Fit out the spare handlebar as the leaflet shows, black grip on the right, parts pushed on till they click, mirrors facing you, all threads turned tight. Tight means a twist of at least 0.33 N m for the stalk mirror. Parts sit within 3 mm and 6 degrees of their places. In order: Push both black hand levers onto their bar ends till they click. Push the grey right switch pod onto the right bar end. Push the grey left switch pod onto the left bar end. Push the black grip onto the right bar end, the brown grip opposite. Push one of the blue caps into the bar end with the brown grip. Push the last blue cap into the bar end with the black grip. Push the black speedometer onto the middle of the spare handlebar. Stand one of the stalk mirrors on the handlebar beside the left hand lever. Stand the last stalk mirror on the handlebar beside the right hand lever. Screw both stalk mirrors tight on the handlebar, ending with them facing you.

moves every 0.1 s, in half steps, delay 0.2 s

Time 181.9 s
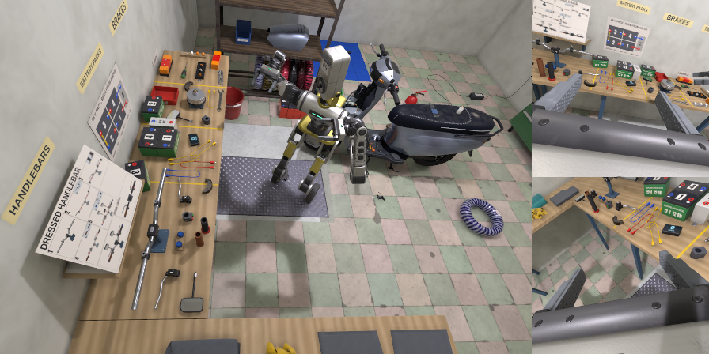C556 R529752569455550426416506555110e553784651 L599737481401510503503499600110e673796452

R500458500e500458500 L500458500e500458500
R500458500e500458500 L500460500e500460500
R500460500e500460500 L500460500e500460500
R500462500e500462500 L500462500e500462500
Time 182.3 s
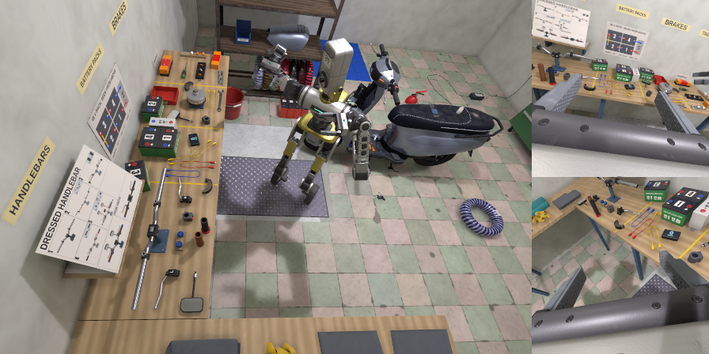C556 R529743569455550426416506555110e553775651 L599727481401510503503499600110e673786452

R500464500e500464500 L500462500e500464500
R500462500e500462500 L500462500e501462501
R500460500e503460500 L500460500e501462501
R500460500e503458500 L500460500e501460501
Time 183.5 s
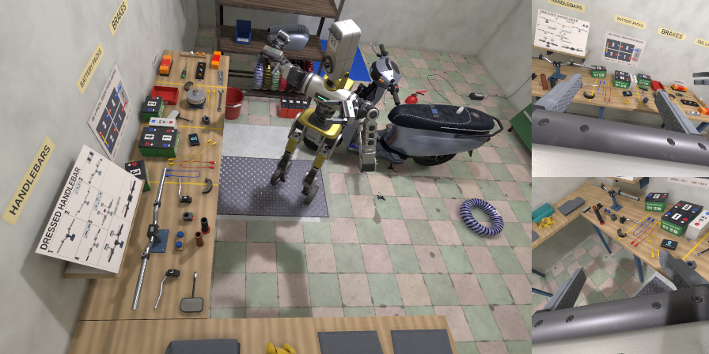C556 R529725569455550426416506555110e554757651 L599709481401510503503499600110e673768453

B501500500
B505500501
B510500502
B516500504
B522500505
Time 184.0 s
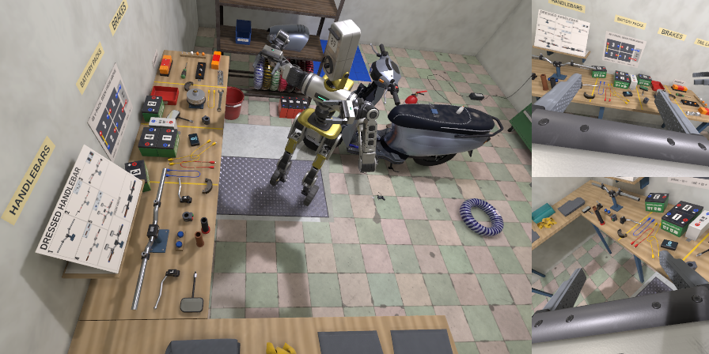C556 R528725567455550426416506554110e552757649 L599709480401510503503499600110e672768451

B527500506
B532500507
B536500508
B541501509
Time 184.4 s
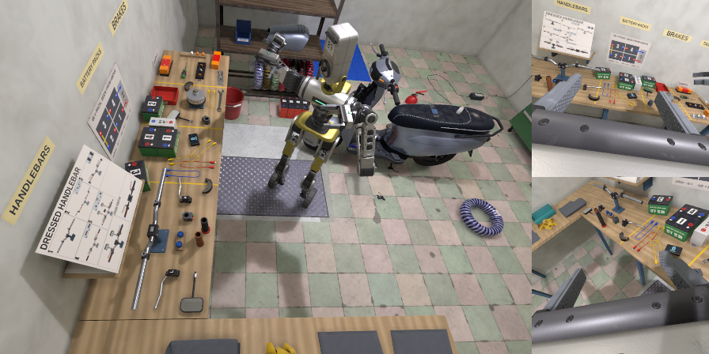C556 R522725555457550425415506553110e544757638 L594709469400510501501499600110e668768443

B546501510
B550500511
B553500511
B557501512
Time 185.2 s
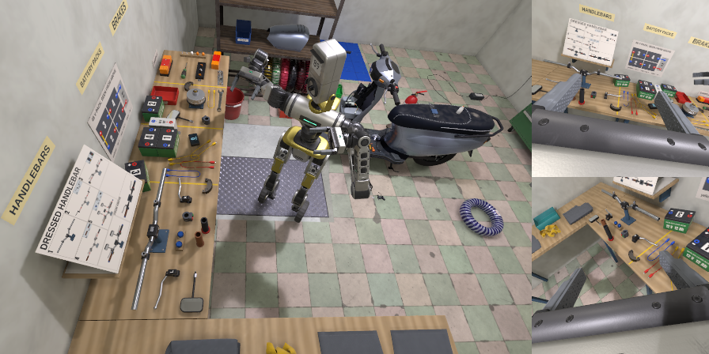C556 R499725508462550422412506547110e515757592 L576709427401510494494499600110e652768406

B569501515
B571501516
B572501516
B573501516
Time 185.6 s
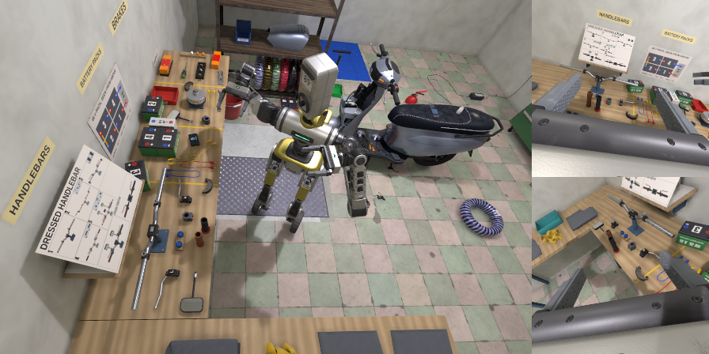C556 R485725476466550420410506542110e498757560 L567709399401510489489499599110e643768381

B573501516
B573501516
B572501516
B571501515
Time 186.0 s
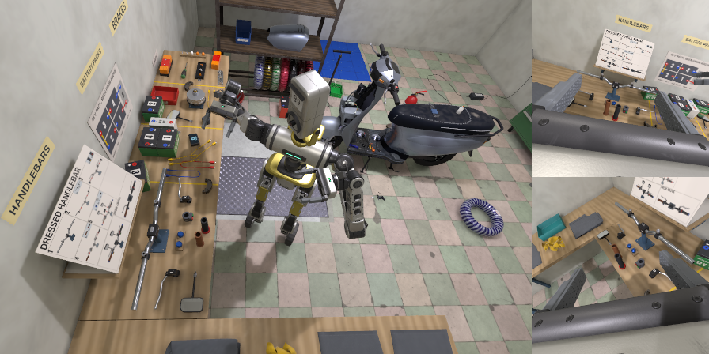C556 R472725441470550419408506538110e481756526 L558709368402510485484499599110e635768354

B569501515
B567501515
B565501514
B563501514
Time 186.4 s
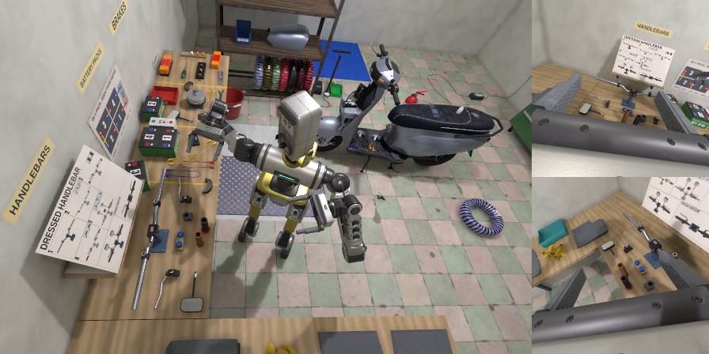C556 R462725407474550417406506533110e466756493 L550709338403510480480499598110e629768328

B560501513
B556500512
B553500512
B549501511
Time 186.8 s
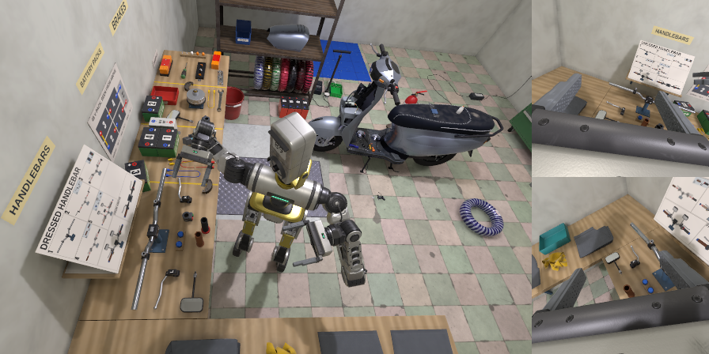C556 R454725377477550416405506530110e455756464 L545709312403510476476499597110e624768305

B545501510
B540500509
B535500508
B530500506
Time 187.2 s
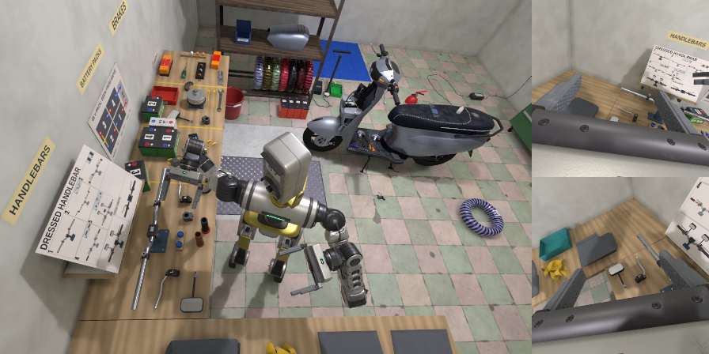C556 R449725355480550416404506527110e447756441 L543709292404510473473499596110e621768288

B526500505
B521500505
B515500504
B509500502
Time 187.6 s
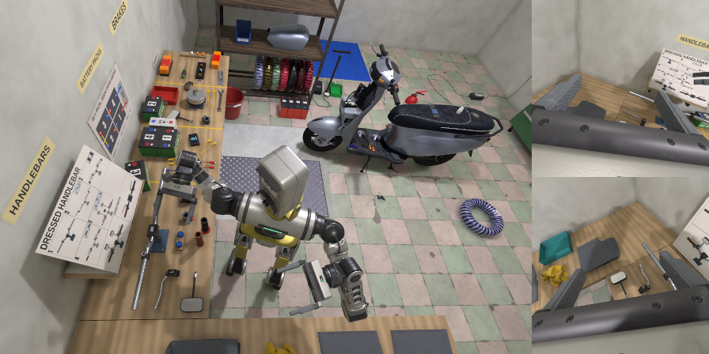C556 R446725342481550415403506525110e443756428 L541709281405510471471499596110e620768278

R500498503 B504500500
B501500497
B500500491
B500500483
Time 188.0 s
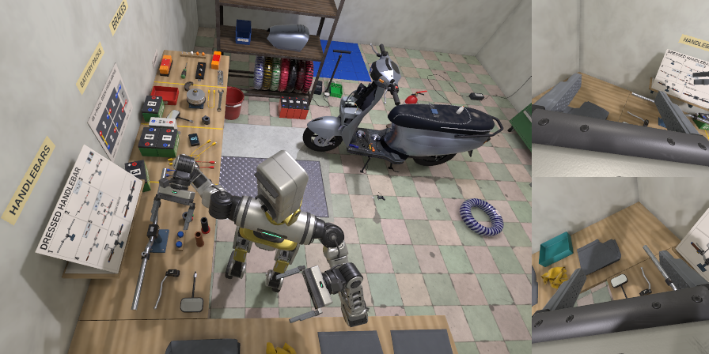C556 R446725339481550415403506525110e442756425 L540709279405510471471499596110e619768276

B500500475
B500500467
R500500503 B500500460
B500500454
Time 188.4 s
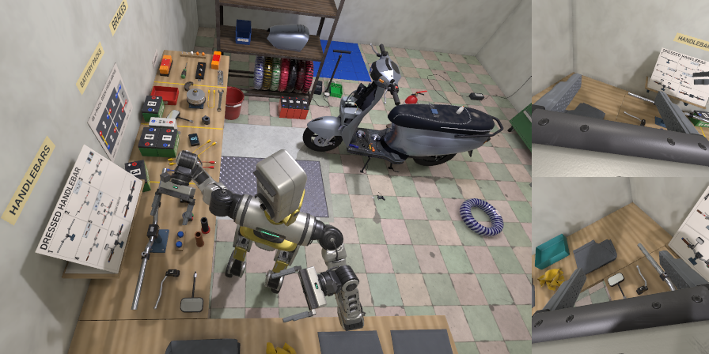C556 R444725347475550417405506532110e447756433 L534709280403510478478499598110e612768271

B500500448
B500500441
L499500501 B500500436
B500500432
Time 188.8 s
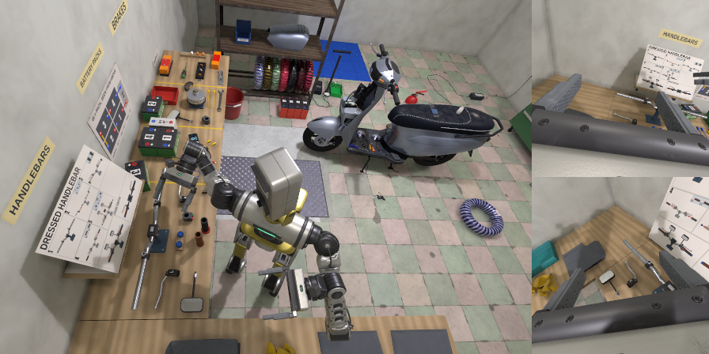C556 R442725363462550422412506546110e459757448 L520709282401510494494499600110e596768261

B500500428
L500500500 B500500424
B500500422
B500500420
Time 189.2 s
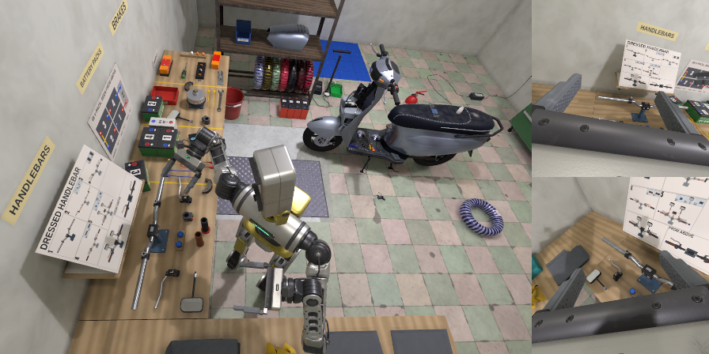C556 R444725386446550432424506565110e479757465 L502709290402510516516499599110e571768253

B500500419
L500500500 B500500418
B500500419
B500500420
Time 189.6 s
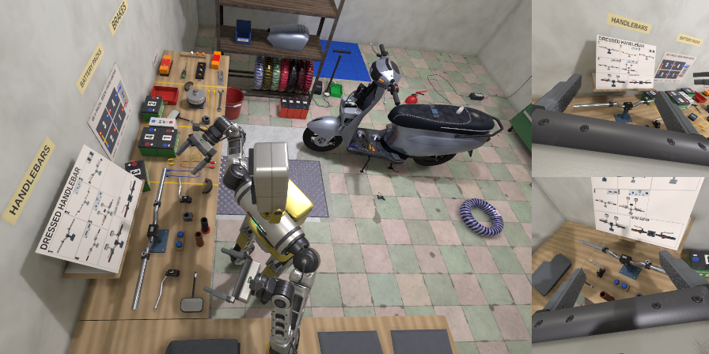C556 R452725411431550448442506582110e505757478 L484709303409510540540499592110e542768250

B500500422
B500500425
B500500428
B500500432
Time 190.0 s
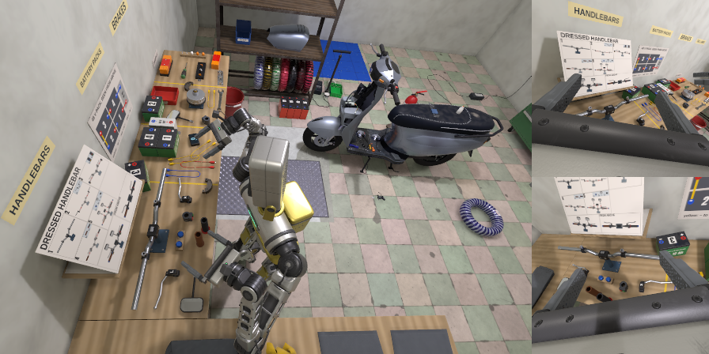C556 R465725432420550466464506593110e533757485 L471709320421510561561499579110e514768254

B500500436
B500500442
B500500448
B500500454
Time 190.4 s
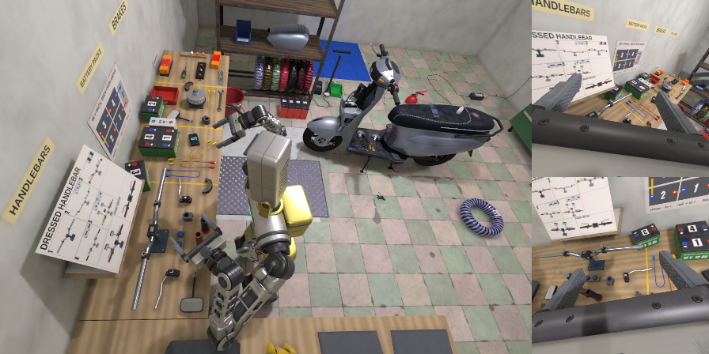C556 R480725447415550482483506598110e556757485 L463709336435510575575499566110e492768263

B500500461
B500500468
L500500497 B500500475
B500500483
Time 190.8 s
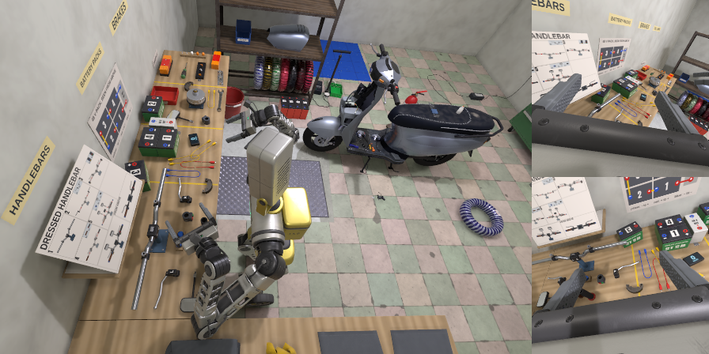C556 R490725454413550493495506600110e571757482 L460709346445510583583499556110e480768270

R499500499 B500500491
hold
hold
R467508494505498491493 L483528495496494490495
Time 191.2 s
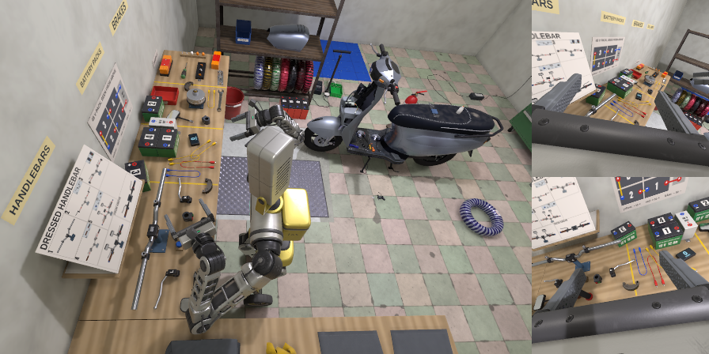C556 R493725456413550496499506600110e575756482 L459709349447510584585499553110e477768272

R433518489510496481484 L467558491491488478489
R413528483512496476500 L456574488490484473500
R408534481512496476491 L454578487488484472494
R409546479511492474500 L456580485487484471500
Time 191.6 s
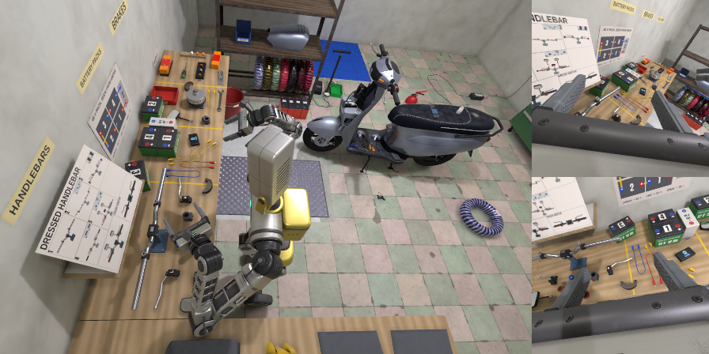C556 R481728453420560497497500600094e566744489 L453720347443521579580492560099e480771270

R413558481508488474493 L457582487487482471494
R423572482502484474500 L463586487487480473500
R435582482497482475493 L469588484487480473494e517520497
R443588481495482476500 L473588482485480475500e517520497
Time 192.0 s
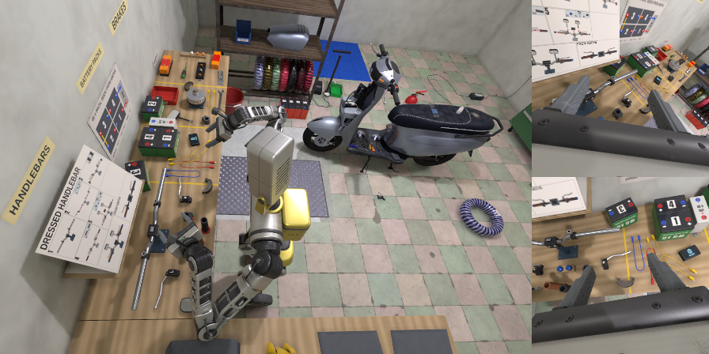C556 R462741449434575494487496599078e544735496 L444738344440541568568482571087e485775267

R447590480495484479494 L476592482484478476494e518516495
R451592476498488482500 L481596479483478478500e520516494
R458596471500494486496 L487596479483478478494e518518498
R464596465500500489500 L488596478483478478500
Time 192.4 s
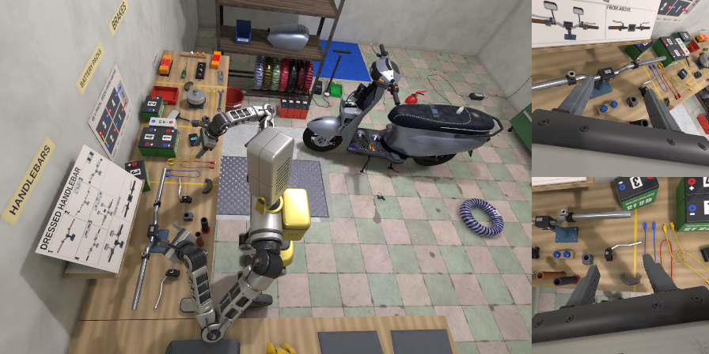C556 R450761444449585485475502597065e530737497 L438758340439560553552480583075e489779266

R470594462503504491496 L488598478481478479494
R472594460504506493500 L490600476481476479500
R474594461506508494496 L491598475483476481494
R475596459506510494500e434542479 L492598473483478481500
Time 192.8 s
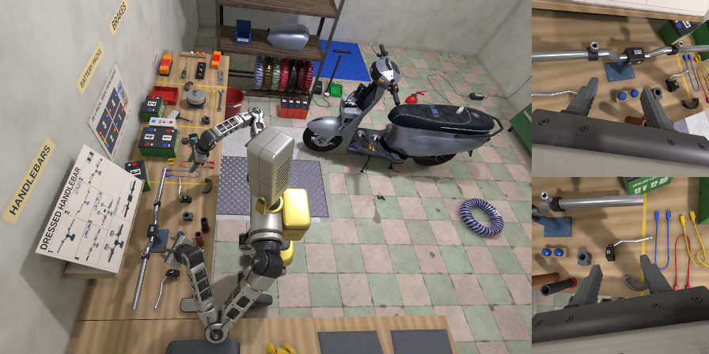C556 R443782436455588487477503597057e516744495 L436780335443576533533485593063e493783266

R477596458506510494496 L492600470481478479494
R475592459506510494500 L494600469481476479500
R475592459503510494497 L495598470484476479495
R478584462504508496500 L495590473484480482500e502504504
